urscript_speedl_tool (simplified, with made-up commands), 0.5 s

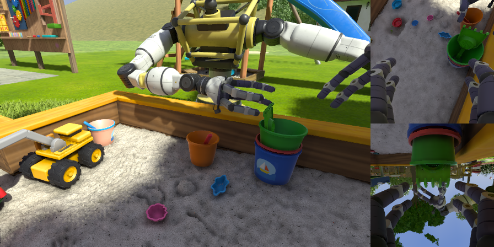R 301 225 764, 81 8 -58, 58 1 81, 130, tips 29 -78 235, 29 78 235, -29 77 235, -29 -77 235. L 506 173 573, -55 82 -15, 4 20 98, 202, tips 29 117 235, 29 -117 235, -29 -117 235, -29 117 234. Camera 599, 0 39 92, 100 0 0

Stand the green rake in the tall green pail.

right: speedl(in_tool([-0.069, -0.012, -0.138, 0.06, 0.41, -0.06]), a=5)
right: rq_move(91)
right: set_thumb([0.000, 0.000, 0.000])
right: set_index([0.000, 0.000, 0.000])
right: set_middle([0.000, 0.000, 0.000])
right: set_ring([0.000, 0.000, 0.000])
left: speedl(in_tool([-0.001, 0.000, -0.001, 0.00, 0.00, 0.00]), a=5)
left: rq_move(0)
left: set_thumb([0.000, 0.000, 0.000])
left: set_index([0.000, 0.000, 0.000])
left: set_middle([0.000, 0.000, 0.000])
left: set_ring([0.000, 0.000, 0.000])
